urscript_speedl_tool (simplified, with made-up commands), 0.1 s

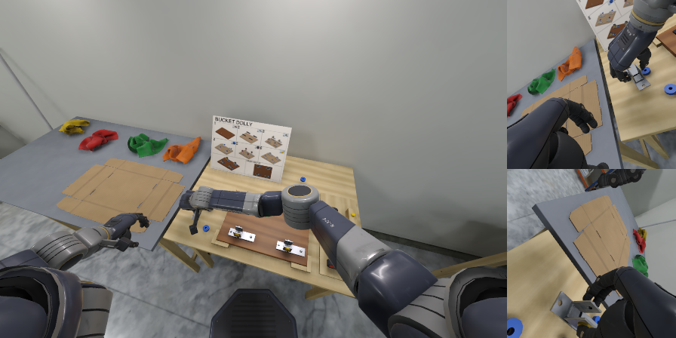R -256 681 367, 6 94 33, -98 0 18, 29, tips 15 24 124, 25 68 126, 7 68 125, -9 41 58, -21 41 52. L -398 596 219, 1 100 0, 0 0 -100, 51, tips 15 -14 124, 24 -79 126, 6 -80 125, -10 -40 66, -21 -39 60. Base. Head 0 49. Camera 758, 0 75 66, 100 0 0

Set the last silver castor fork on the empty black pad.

right: speedl(in_tool([-0.065, -0.090, -0.012, 0.24, 0.00, 0.68]), a=5)
right: rq_move(218)
right: set_thumb([0.000, 0.000, 0.000])
right: set_index([0.000, 0.000, 0.000])
right: set_middle([0.000, 0.000, 0.000])
right: set_ring([0.000, 0.000, 0.000])
right: set_little([0.000, 0.000, 0.000])
left: speedl(in_tool([0.000, 0.000, 0.000, 0.00, 0.00, 0.00]), a=5)
left: rq_move(121)
left: set_thumb([0.000, 0.000, 0.000])
left: set_index([0.000, 0.000, 0.000])
left: set_middle([0.000, 0.000, 0.000])
left: set_ring([0.000, 0.000, 0.000])
left: set_little([0.000, 0.000, 0.000])
set_base([0.000, 0.000, 0.00])
set_head([0.00, 0.00])
